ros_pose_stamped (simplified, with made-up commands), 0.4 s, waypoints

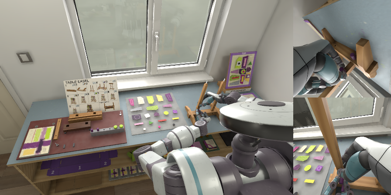R 771 -256 148, 9 64 -76, 99 -12 2, 12, tips 22 42 152, 28 76 155, 6 74 155. L 743 -244 88, 100 -1 -4, 3 91 41, 3, tips 20 -42 152, 25 -74 155, 9 -56 79. Base. Camera -140 383 1112, 73 -16 -67, -19 -98 2
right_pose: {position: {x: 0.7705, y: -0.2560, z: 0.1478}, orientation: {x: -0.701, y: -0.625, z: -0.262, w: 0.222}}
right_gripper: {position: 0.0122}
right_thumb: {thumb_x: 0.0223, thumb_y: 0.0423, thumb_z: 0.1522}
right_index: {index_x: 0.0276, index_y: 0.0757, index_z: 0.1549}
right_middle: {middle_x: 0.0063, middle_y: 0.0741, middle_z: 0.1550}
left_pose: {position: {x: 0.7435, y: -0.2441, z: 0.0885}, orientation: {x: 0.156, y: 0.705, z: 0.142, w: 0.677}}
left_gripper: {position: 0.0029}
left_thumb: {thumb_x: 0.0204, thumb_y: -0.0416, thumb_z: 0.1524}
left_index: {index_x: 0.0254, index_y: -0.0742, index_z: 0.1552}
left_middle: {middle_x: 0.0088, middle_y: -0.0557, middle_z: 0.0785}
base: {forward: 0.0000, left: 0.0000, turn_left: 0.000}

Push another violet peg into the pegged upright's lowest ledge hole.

right_pose: {position: {x: 0.7687, y: -0.2554, z: 0.1452}, orientation: {x: -0.701, y: -0.625, z: -0.258, w: 0.224}}
right_gripper: {position: 0.0000}
right_thumb: {thumb_x: 0.0258, thumb_y: 0.0656, thumb_z: 0.1431}
right_index: {index_x: 0.0288, index_y: 0.0499, index_z: 0.1449}
right_middle: {middle_x: 0.0066, middle_y: 0.0676, middle_z: 0.1520}
left_pose: {position: {x: 0.7438, y: -0.2444, z: 0.0883}, orientation: {x: 0.156, y: 0.705, z: 0.142, w: 0.677}}
left_gripper: {position: 0.0099}
left_thumb: {thumb_x: 0.0204, thumb_y: -0.0349, thumb_z: 0.1525}
left_index: {index_x: 0.0239, index_y: -0.0807, index_z: 0.1542}
left_middle: {middle_x: 0.0088, middle_y: -0.0547, middle_z: 0.0825}
base: {forward: 0.0000, left: 0.0001, turn_left: 0.000}
